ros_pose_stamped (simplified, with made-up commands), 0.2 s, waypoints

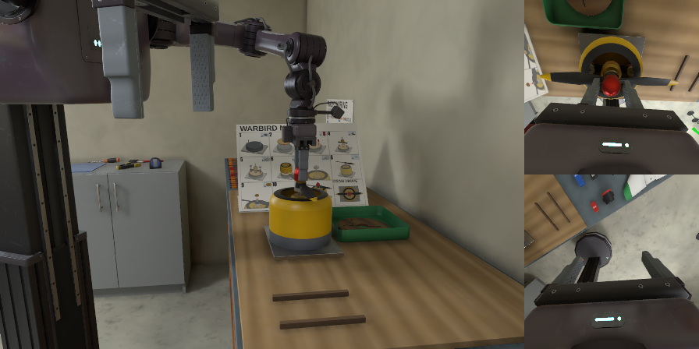R 420 -292 370, 0 0 -100, 0 -100 0, 110. L 423 267 189, 0 -1 -100, 37 -93 1, 42. Base. Camera 592 -578 374, -29 93 -21, 95 30 -1
right_pose: {position: {x: 0.4204, y: -0.2920, z: 0.3698}, orientation: {x: -1.000, y: 0.000, z: 0.001, w: 0.000}}
right_gripper: {position: 0.1100}
left_pose: {position: {x: 0.4235, y: 0.2671, z: 0.1890}, orientation: {x: 0.982, y: 0.191, z: 0.000, w: 0.003}}
left_gripper: {position: 0.0424}
base: {forward: 0.0000, left: 0.0000, turn_left: 0.000}

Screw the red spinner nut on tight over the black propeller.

right_pose: {position: {x: 0.4204, y: -0.2921, z: 0.3698}, orientation: {x: -1.000, y: 0.000, z: 0.000, w: 0.000}}
left_pose: {position: {x: 0.4236, y: 0.2677, z: 0.1883}, orientation: {x: 0.973, y: 0.232, z: 0.000, w: 0.002}}
left_gripper: {position: 0.0204}
